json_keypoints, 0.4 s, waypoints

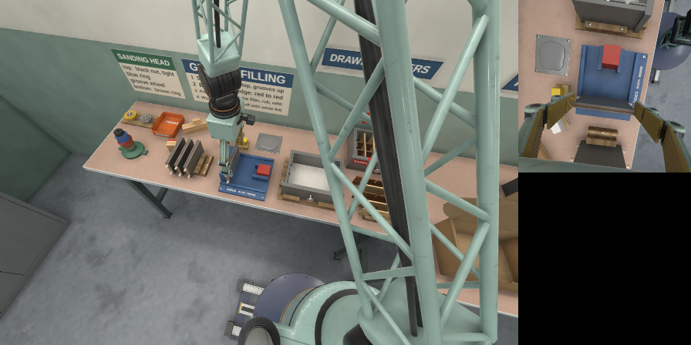R 493 432 98, 0 -1 -100, -100 0 0, 139. Camera 47 226 761, 51 12 -85, 23 -97 0
{"arm": {"points": [493.1, 432.8, 218.3, 572.7, 432.0, 98.3, 413.4, 432.1, 98.2]}}

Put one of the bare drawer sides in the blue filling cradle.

{"arm": {"points": [493.9, 434.0, 216.3, 581.7, 433.0, 96.3, 406.1, 433.3, 96.3]}}
